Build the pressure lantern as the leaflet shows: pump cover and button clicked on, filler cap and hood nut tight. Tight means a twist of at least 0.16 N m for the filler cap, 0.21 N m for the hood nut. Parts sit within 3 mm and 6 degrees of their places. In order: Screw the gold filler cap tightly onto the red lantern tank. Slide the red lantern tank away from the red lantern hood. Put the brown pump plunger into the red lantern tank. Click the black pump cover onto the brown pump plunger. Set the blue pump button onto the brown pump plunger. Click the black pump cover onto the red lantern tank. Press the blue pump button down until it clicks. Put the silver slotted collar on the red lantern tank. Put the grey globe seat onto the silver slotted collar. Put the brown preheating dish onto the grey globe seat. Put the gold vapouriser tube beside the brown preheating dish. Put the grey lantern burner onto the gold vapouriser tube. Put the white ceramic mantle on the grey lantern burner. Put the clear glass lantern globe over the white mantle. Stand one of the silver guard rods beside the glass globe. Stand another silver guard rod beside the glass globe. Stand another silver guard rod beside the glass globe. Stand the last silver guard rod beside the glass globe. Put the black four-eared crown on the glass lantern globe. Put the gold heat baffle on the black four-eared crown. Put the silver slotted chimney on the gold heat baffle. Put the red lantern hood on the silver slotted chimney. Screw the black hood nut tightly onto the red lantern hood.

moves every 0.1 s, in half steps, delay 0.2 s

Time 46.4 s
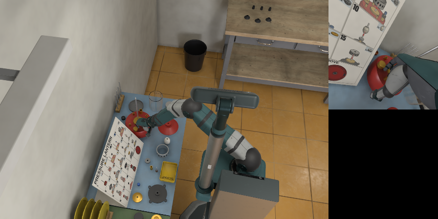C555 R464919504500600500422500562048t515503624i513588625m506543574e529794458

R493500481500496500500i501502500
R492500484500496500500i500505499
R487500487500496500500i499505499
R482500491i499505500
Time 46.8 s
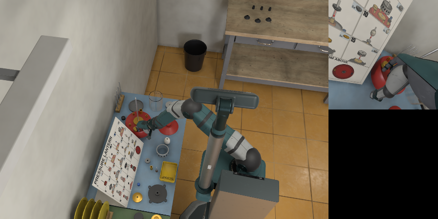C555 R464919500500600500420500560046t515503624i516585626m506543574e529793456

R479500497500498500500
R478500504500498500500i500505500
R480498510i500506499
R483498515i500508499
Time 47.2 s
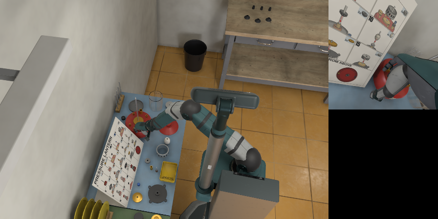C555 R461919498500600500419500559047t515503624i515586626m506543574e527794455

R487498520500502500500i499509498
R492500524
R500500527500504500500i498506498
R506498526i497504499
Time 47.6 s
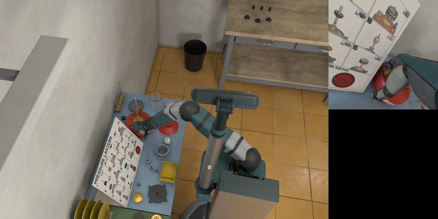C555 R457919500500600500419500558048t515503624i517589626m506543574e527796455

R513498522501504502500i497500500
R518498518501506502500i497498501
R522500514i499495501
R523500506500504500500i500493501
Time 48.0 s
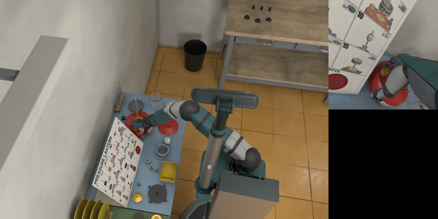C555 R458919504500600500420500559052t515503624i515597624m506543574e527798457

R522500500i500492501
R521498492i501491501
R518500487i501490501
R515500481i502490502
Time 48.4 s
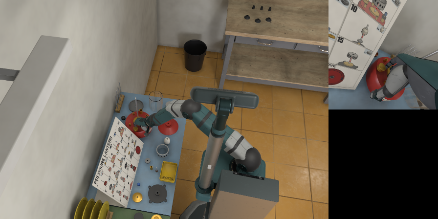C555 R462919506500600500421500562052t515503624i513596624m506543574e529796458

R511500477499498498500i503492501
R504498476500496500500i503495501
R496500478500496500500i503499500
R492500479500496500500i501503500
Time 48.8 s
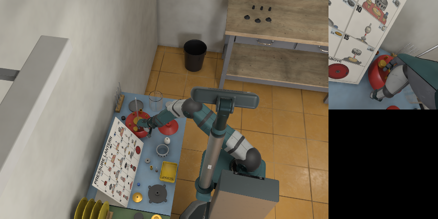C555 R465919503500600500421500562047t515503624i514586626m506543574e529794457

R489500483i500505500
R486500489500496500500i499505500
R481500494
R478500500i499504499
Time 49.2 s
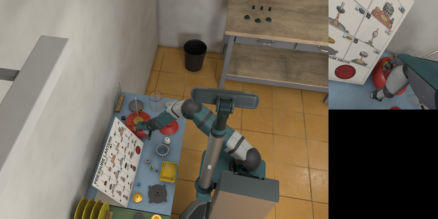C555 R464919499500600500420500560047t515503624i516587626m506543574e528793455

R478500504500498500500
R478500511i499507499
R483498515500500500500i499509499
R488498521i499510499
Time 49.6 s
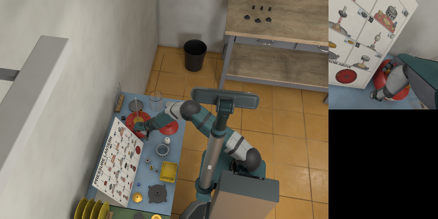C555 R460919498500600500419500558046t515503624i515585626m506543574e527795455

R494498525500504500500i498509499
R500498527
R508498525501506502500
R513500522i498500500
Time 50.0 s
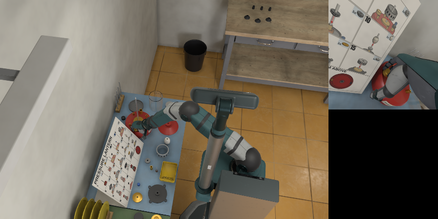C555 R457919501501600500419501558050t515503624i517593625m506543574e527797455

R520500517500504500500i499497500
R521500512500504500500i499495500
R522500505i499493501
R523500497500502500500i500492501
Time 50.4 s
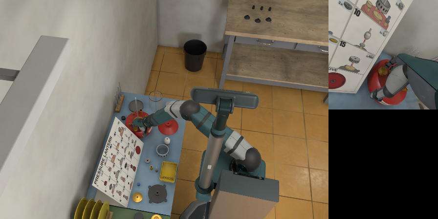C555 R459919505500600500420500560053t515503624i514598624m506543574e528797457

R520498490i501492501
R517498485i502491501
R513500480i503492501
R508500476500498500500i503493501
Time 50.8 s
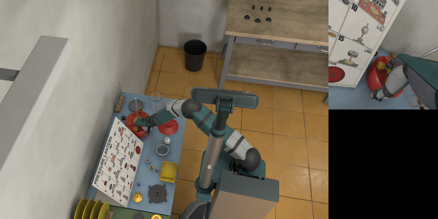C555 R463919505500600500421500562051t515503624i513594624m506543574e529795458

R501500475500496500500i503496501
R496500478
R496500487i502501501
R499500494i500503500
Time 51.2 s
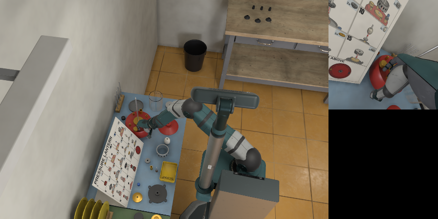C555 R465919502500600500421500561047t515503624i515585625m506543574e529793457

Ri499504500
Ri499505499
hold
R494500496500498500500i499505499
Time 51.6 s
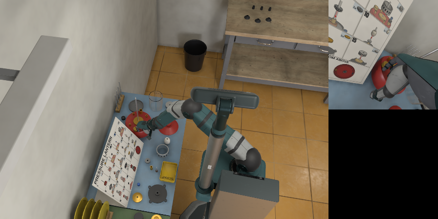C555 R465919500500600500420500561047t515503624i516587626m506543574e529793456

R487500491500496500500i499505499
R482498491i499506499
R479500495500496500500i500507499
R478500500
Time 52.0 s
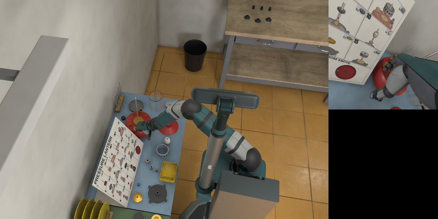C555 R463919499500600500420500559047t515503624i514587625m506543574e528793456

R476500505i501509500
R477498512i500510499
R479498517i499510499
R483500520i498508499
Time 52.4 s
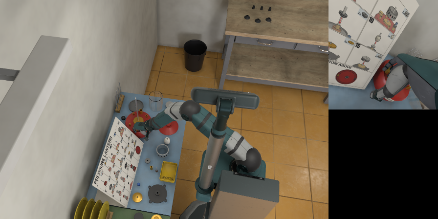C555 R459919498500600500419500558048t515503624i516588626m506543574e527795455

R487500520
R489498519i499500500
R491498518i500495500
R494500514504496498500i500494501
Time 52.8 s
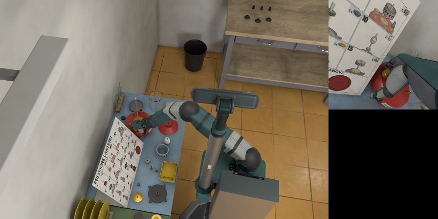C555 R456919502500600500419500558052t515503624i515597625m506543574e526797455

R493500512507488496500
R490498512514480493500i500497500
R487500513518474491500
R487500515518474491500
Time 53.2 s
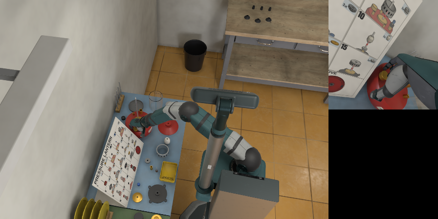C555 R454919505502600504416500554049t515503624i515591626m506543574e526799456

R489502514516476492500
R493500508513482494500
R496500504509488496500
hold
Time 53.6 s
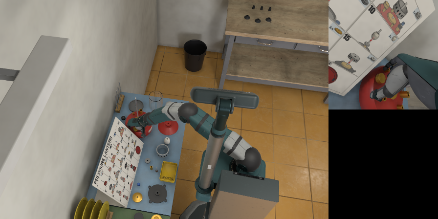C555 R452919508507598517408500538049t515503624i515590625m506543574e525802457

R500500500502498499500
hold
hold
hold
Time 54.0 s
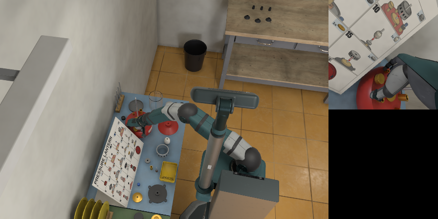C555 R452919509507598520406500535049t515503624i515590625m506543574e525803457

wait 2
Rt500505500i500494500
hold
Ri500494500
Rt500504500i500494500
Rt500504500i500494500
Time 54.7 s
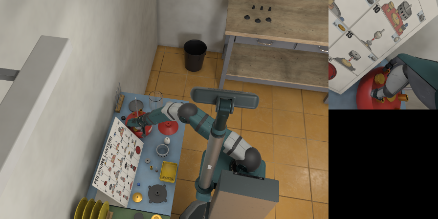C555 R452919509507598520406500535042t515507624i515585625m506543574e525803456

Rt500504500i500495500
Rt500504500i500495500
Rt500504500i500495500
Rt500504500i500495500
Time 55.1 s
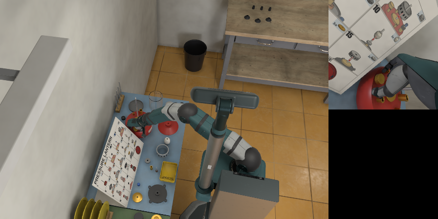C555 R452919509507598520406500535035t515511624i515578625m506543574e525803456

Rt500504500i500495500
Rt500504500i500496500
Rt500504500i500496500
Rt500505500i500496500
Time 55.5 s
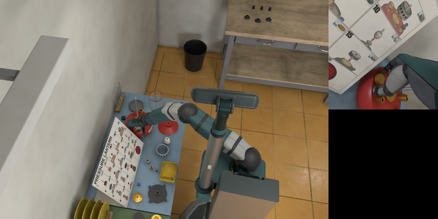C555 R452919509507598520406500535027t515516624i515573625m507543574e525803456

Rt500505500i500496500
Rt500505500i500496500
Rt500505500i500496500
Rt500505500i500496500
